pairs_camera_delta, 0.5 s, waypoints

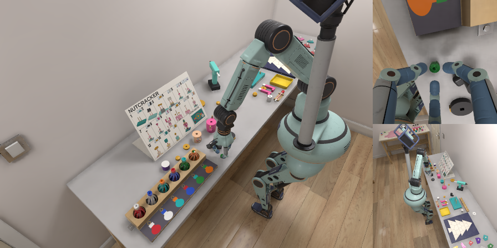R 180 141 1177, 7 72 69, -15 -68 72, 31, tips 0 -23 147, 21 11 147, -20 11 146. Base. Camera 970, -6 -71 -70

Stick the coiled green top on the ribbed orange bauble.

position x=+1 y=+14 z=+13 rotation rx=+0.0 ry=-0.1 rz=+0.1 grip=+1 thumb thumb_x=+0 thumb_y=+0 thumb_z=+0 index index_x=+0 index_y=+0 index_z=+0 middle middle_x=+0 middle_y=+0 middle_z=+0 | base forward=+0 left=+0 turn_left=+0.0
